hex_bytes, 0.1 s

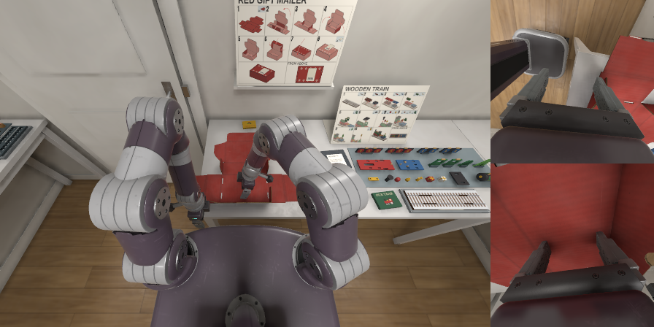R -7 794 378, -20 98 0, 1 0 -100, 88. L -179 760 238, 0 100 0, 0 0 100, 86. Base. Head 0 57. Camera 811, 0 84 54, 100 0 0

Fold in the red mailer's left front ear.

8008008008008008000F47C88837DF80180A80605A800800800800800
